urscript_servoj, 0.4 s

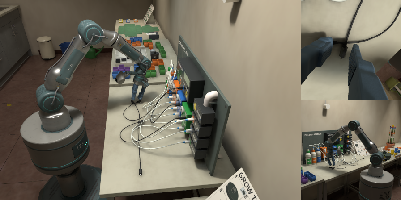R joints -47 35 99 0 64 -90, 366 359 53, -21 -22 -95, -66 -69 30, 34. Torso joints 85. Base. Camera 821 -759 849, -24 79 -56, 96 30 1
servoj([-0.8164, 0.6085, 1.7224, 0.0040, 1.1142, -1.5621])
rq_move(159)
set_torso([0.085])
set_base([0.000, 0.000, 0.0000])

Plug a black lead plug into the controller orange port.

servoj([-0.8189, 0.6271, 1.7395, 0.0035, 1.0780, -1.5600])
rq_move(204)
set_base([0.000, 0.000, -0.0001])
